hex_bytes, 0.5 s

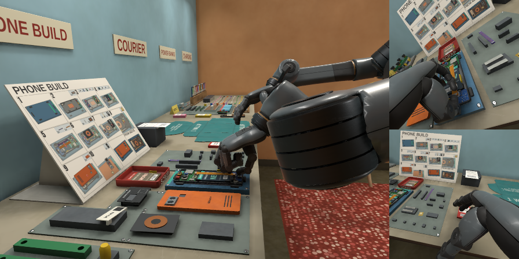R 198 173 941, -18 85 -50, -94 0 33, 96, tips 17 -13 122, 29 106 123, 6 107 125, -18 107 121. L 89 261 655, -6 100 3, 100 6 -2, 2, tips 17 -33 109, 25 -58 109, 6 -45 63, -14 -43 56. Base. Camera 1083, -1 21 98, 100 3 0

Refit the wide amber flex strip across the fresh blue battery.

8008008008008008000008008008008008008008008008008008008008525D380A7387AA81EFED7FF7E17F380080080080080E88980281A880800800800
